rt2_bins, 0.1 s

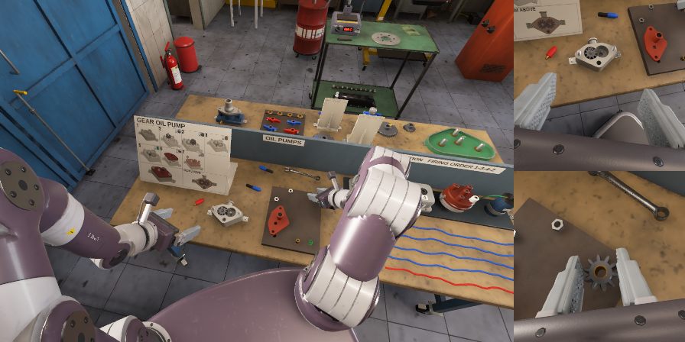R 440 -413 66, 67 17 -73, 25 -97 1, 39. L 359 93 283, 45 -51 -73, -75 -66 -1, 94. Base. Camera 14 -25 907, 58 -18 -79, -30 -95 0

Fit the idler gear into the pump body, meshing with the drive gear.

0 133 138 138 128 128 134 176 128 128 128 128 128 128 0 128 128 128
